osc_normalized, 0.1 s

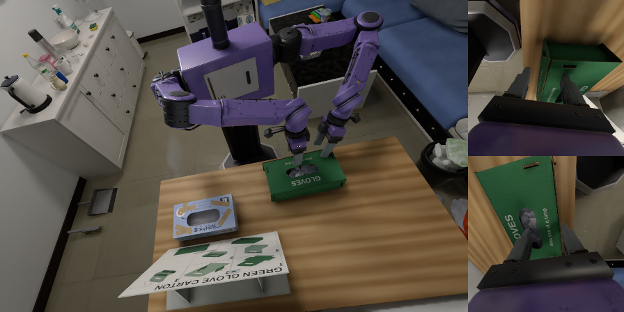R 419 127 129, 8 -1 -100, -99 13 -8, 58. L 404 247 86, 15 -36 -92, 97 -14 21, 60. Base. Camera 810 -78 818, -57 -1 -82, 26 95 -20

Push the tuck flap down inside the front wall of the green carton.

[0.003, 0.001, 0.017, 0.000, 0.000, 0.000, -0.24, 0.000, 0.000, 0.000, 0.000, 0.000, 0.000, -0.28, 0.000, 0.000, 0.000]
